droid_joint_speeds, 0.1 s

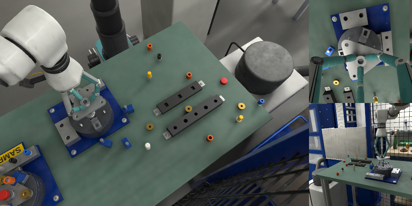R joints 87 49 -99 80 -90 79 67, 578 -266 144, -1 0 -100, -81 58 1, 22, tips 0 -17 199, 15 9 199, -16 9 199. Torso joints 485. Base. Camera 918 -209 742, -36 19 -91, 48 88 -1

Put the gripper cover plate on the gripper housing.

[-0.01, 0.01, 0.00, 0.02, -0.01, -0.01, 0.01, 0.95, 0.000, 0.000, 0.000, 0.000, 0.000, 0.000, 0.000, 0.000, 0.000, 0.000, 0.000, 0.000, 0.00]
